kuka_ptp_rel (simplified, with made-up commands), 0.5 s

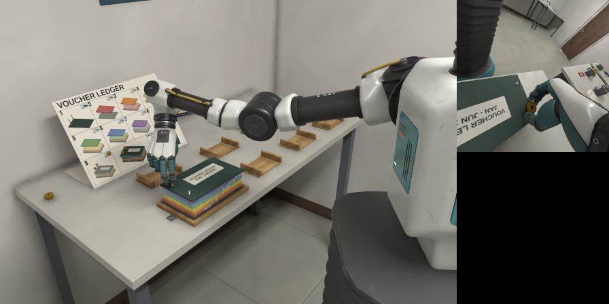R joints 66 22 35 47 -111 -101, 570 -349 103, 0 0 -100, -6 100 0, 20, tips 15 29 124, 24 64 125, 7 65 125, -11 43 56, -22 42 51. Torso joints 333. Base. Camera 295 556 651, 11 -89 -45, -99 -11 -2

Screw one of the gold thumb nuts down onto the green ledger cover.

PTP_REL {A1 -1.27, A2 0.11, A3 2.43, A4 0.85, A5 -0.72, A6 1.12}
GRIP(5.4)
